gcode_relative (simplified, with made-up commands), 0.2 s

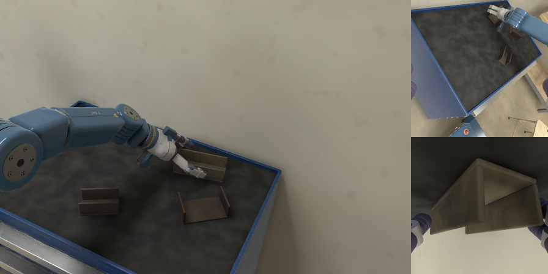R 837 -373 33, 57 -54 -62, 69 73 -1, 100, tips 0 -59 146, 12 59 147, -12 59 147. L 577 187 340, 38 -70 -61, -56 -70 45, 126, tips 0 75 145, 12 -74 147, -12 -74 147. Camera 115 -682 684, 75 29 -59, 42 -90 8

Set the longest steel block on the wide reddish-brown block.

T1 G91 G1 X-14.4 Y-2.8 Z-3.6 A0.2 B0.2 C0.1 S90.5
T1 M100 (thumb) 0.0 7.0 1.0
T1 M100 (index) 0.0 -4.1 1.0
T1 M100 (middle) 0.0 -4.1 1.0
